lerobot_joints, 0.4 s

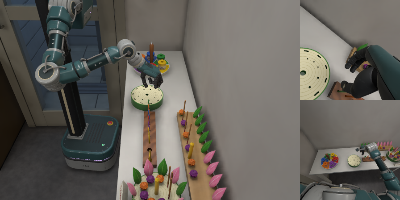R joints 4 60 -1 118 54 -71 16, 480 -314 165, 0 0 -100, 99 17 0, 27, tips 15 26 124, 24 68 125, 6 68 126, -10 40 66, -21 39 60. Torso joints 747. Base. Camera 560 -1229 841, -7 76 -64, 99 10 2
{"j1.pos": 3.7, "j2.pos": 59.8, "j3.pos": -0.6, "j4.pos": 118.1, "j5.pos": 54.1, "j6.pos": -70.8, "j7.pos": 15.7, "grip.pos": 28, "thumb_x.pos": 15.4, "thumb_y.pos": 26.1, "thumb_z.pos": 124.4, "index_x.pos": 23.5, "index_y.pos": 68.4, "index_z.pos": 125.2, "middle_x.pos": 6.0, "middle_y.pos": 68.2, "middle_z.pos": 125.5, "ring_x.pos": -9.9, "ring_y.pos": 40.2, "ring_z.pos": 65.7, "little_x.pos": -21.3, "little_y.pos": 39.1, "little_z.pos": 59.7, "t1.pos": 747.0, "forward.pos": 0.0, "left.pos": 0.0, "turn_left.pos": 0.0}

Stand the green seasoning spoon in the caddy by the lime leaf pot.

{"j1.pos": -4.4, "j2.pos": 61.8, "j3.pos": 6.5, "j4.pos": 113.1, "j5.pos": 57.5, "j6.pos": -65.8, "j7.pos": 10.3, "grip.pos": 29, "thumb_x.pos": 15.5, "thumb_y.pos": 25.8, "thumb_z.pos": 124.4, "index_x.pos": 23.2, "index_y.pos": 68.5, "index_z.pos": 125.9, "middle_x.pos": 6.0, "middle_y.pos": 68.4, "middle_z.pos": 125.6, "ring_x.pos": -9.9, "ring_y.pos": 40.2, "ring_z.pos": 65.8, "little_x.pos": -21.0, "little_y.pos": 39.1, "little_z.pos": 59.7, "t1.pos": 747.0, "forward.pos": 0.0, "left.pos": 0.0, "turn_left.pos": 0.0}
